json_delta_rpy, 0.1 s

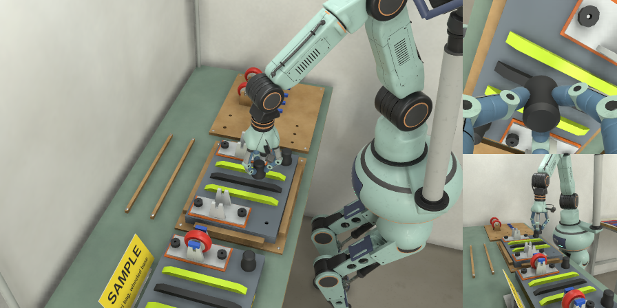R 365 177 139, 0 -1 -100, 97 -26 0, 24, tips 0 -19 145, 18 11 145, -17 11 146. Base. Camera 384 1141 1074, 5 -73 -68, -100 -7 1

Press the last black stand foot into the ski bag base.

{"arm": {"position": {"x": -6.3, "y": 24.5, "z": -8.2}, "grip": 0.24}}
